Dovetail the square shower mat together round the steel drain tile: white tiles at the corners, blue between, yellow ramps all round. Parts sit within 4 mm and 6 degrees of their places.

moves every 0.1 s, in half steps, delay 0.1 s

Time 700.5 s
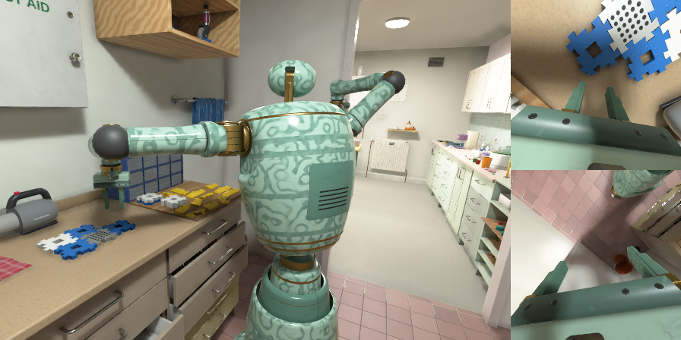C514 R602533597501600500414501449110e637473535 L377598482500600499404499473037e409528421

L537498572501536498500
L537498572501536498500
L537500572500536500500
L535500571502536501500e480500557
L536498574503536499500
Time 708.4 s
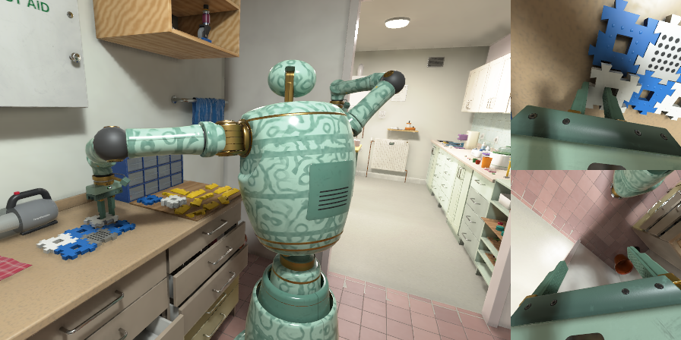C514 R602533597501600500414501449110e637473535 L368608479500600499462500408026e408530423

L502504501
L500506500
hold
L501504498
hold
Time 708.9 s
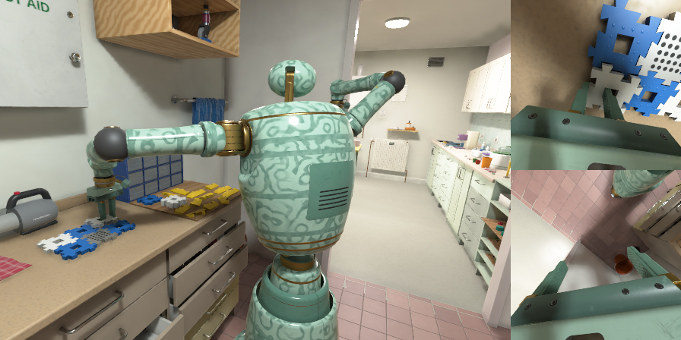C514 R602533597501600500414501449110e637473535 L368609479500600499462499408026e408530424

hold
L503500499504498500500
L503500499508496502500
L500500500
hold
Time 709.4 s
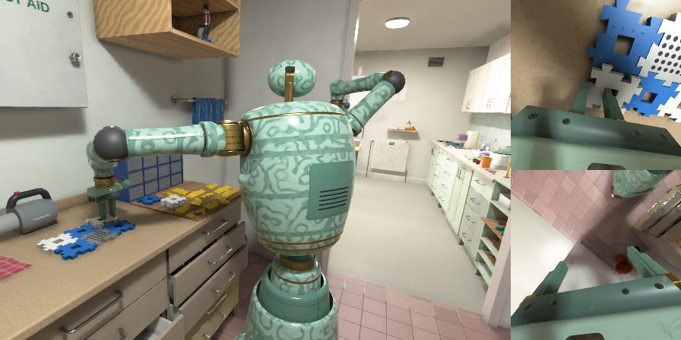C514 R602533597501600500414501449110e637473535 L368609479499600502463501407026e409530422

L497500501
L498500499
L499500497
L502500496
L501502498
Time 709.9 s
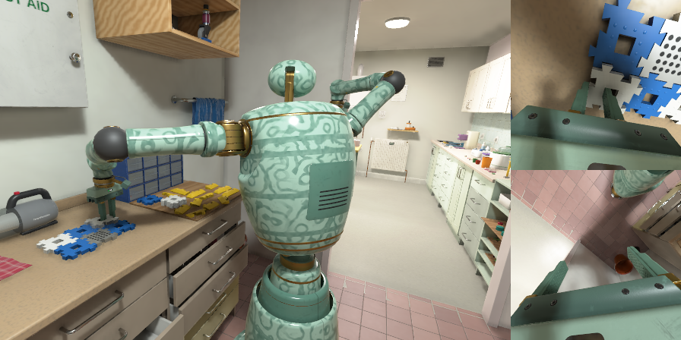C514 R602533597501600500414501449110e637473535 L368609479499600502463502407026e409530422

L500504500
hold
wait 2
L498504499502500501500
L499506497
hold
